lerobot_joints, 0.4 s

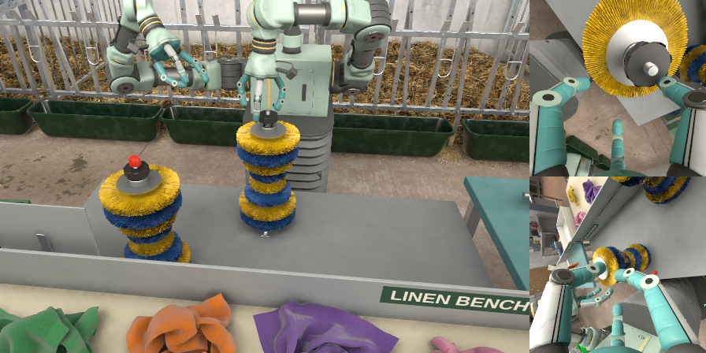R joints 99 58 -39 105 -111 120 -12, 447 -262 419, 46 56 -69, -68 -28 -68, 54, tips 0 -28 147, 3 1 145, -63 37 147. L joints 135 4 -99 81 -81 106 40, 421 -70 348, 5 -7 -100, 100 0 5, 96, tips 0 65 146, 45 -26 147, -44 -26 146. Torso joints 193. Base. Camera 1411 51 807, -82 -9 -57, -11 99 0
{"right_j1.pos": 99.2, "right_j2.pos": 58.4, "right_j3.pos": -39.3, "right_j4.pos": 105.5, "right_j5.pos": -111.1, "right_j6.pos": 119.9, "right_j7.pos": -12.4, "right_grip.pos": 38, "right_thumb_x.pos": 0.0, "right_thumb_y.pos": -28.3, "right_thumb_z.pos": 146.8, "right_index_x.pos": 3.2, "right_index_y.pos": 0.9, "right_index_z.pos": 144.6, "right_middle_x.pos": -63.3, "right_middle_y.pos": 36.7, "right_middle_z.pos": 146.8, "left_j1.pos": 134.5, "left_j2.pos": 4.1, "left_j3.pos": -99.5, "left_j4.pos": 80.7, "left_j5.pos": -80.8, "left_j6.pos": 106.0, "left_j7.pos": 40.2, "left_grip.pos": 68, "left_thumb_x.pos": 0.0, "left_thumb_y.pos": 64.6, "left_thumb_z.pos": 145.8, "left_index_x.pos": 45.4, "left_index_y.pos": -26.3, "left_index_z.pos": 146.9, "left_middle_x.pos": -44.4, "left_middle_y.pos": -26.0, "left_middle_z.pos": 146.3, "t1.pos": 193.2, "forward.pos": 0.0, "left.pos": 0.0, "turn_left.pos": 0.0}

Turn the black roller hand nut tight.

{"right_j1.pos": 99.1, "right_j2.pos": 58.1, "right_j3.pos": -39.6, "right_j4.pos": 105.1, "right_j5.pos": -111.3, "right_j6.pos": 119.8, "right_j7.pos": -12.5, "right_grip.pos": 38, "right_thumb_x.pos": 0.0, "right_thumb_y.pos": -28.4, "right_thumb_z.pos": 146.5, "right_index_x.pos": 3.4, "right_index_y.pos": 1.4, "right_index_z.pos": 144.9, "right_middle_x.pos": -62.9, "right_middle_y.pos": 36.6, "right_middle_z.pos": 146.9, "left_j1.pos": 135.1, "left_j2.pos": 9.7, "left_j3.pos": -100.5, "left_j4.pos": 85.9, "left_j5.pos": -80.2, "left_j6.pos": 105.8, "left_j7.pos": 51.8, "left_grip.pos": 59, "left_thumb_x.pos": 0.0, "left_thumb_y.pos": 45.9, "left_thumb_z.pos": 146.7, "left_index_x.pos": 46.2, "left_index_y.pos": -26.6, "left_index_z.pos": 146.2, "left_middle_x.pos": -44.5, "left_middle_y.pos": -26.2, "left_middle_z.pos": 146.3, "t1.pos": 193.2, "forward.pos": -0.5, "left.pos": 0.4, "turn_left.pos": 0.1}
